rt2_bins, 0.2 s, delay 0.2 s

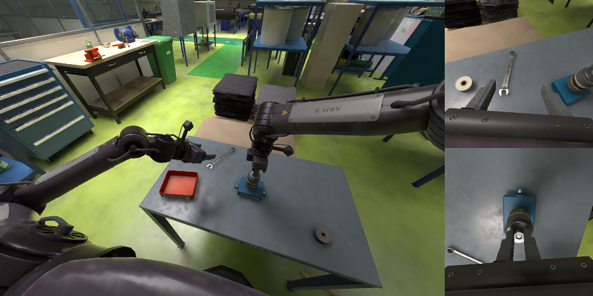R 507 -2 151, 0 0 -100, -99 -13 0, 15. L 515 212 197, 69 -32 -65, -42 -91 0, 76. Base. Camera 133 25 646, 67 20 -72, 29 -96 0

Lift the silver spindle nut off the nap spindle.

0 128 128 129 129 128 186 254 128 128 128 128 128 128 79 128 128 128
